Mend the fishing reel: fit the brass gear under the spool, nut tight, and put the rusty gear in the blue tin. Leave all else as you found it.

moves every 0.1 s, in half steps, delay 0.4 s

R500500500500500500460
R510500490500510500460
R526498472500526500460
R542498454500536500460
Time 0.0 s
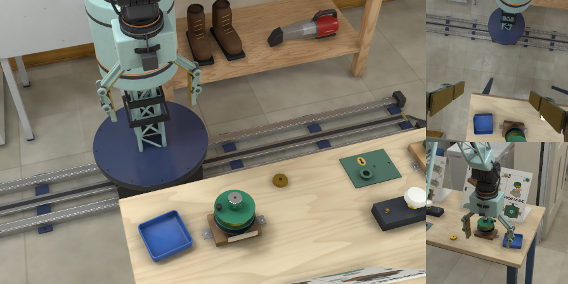C548 R460717469500600500596500528176e444538538

R552496441500538500460
R559496434500538500460
R560498433499538499460
R559498434499538499460
R559498434497536497460
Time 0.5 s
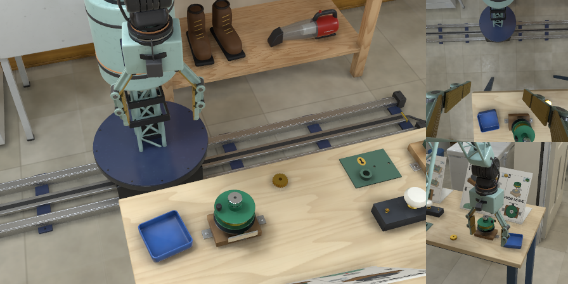C548 R468716460500600500600500504135e449541533

R559498434497536497460
R559498434497538497470
R560500433496538499500
R559502434496538499500
R559502434497536497500
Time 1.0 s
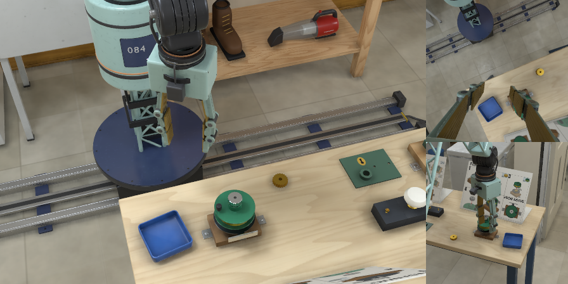C548 R484715442499600501595501468063e458550522

R559504434497536497500
R553510440496536499500
R545512451496536499500
R530516468496526499500
R513522485
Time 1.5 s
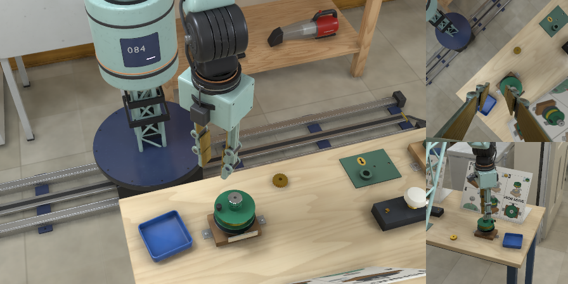C548 R500715424499600502577502437047e467561512

R503518497497502497500
hold
hold
hold
R500504500
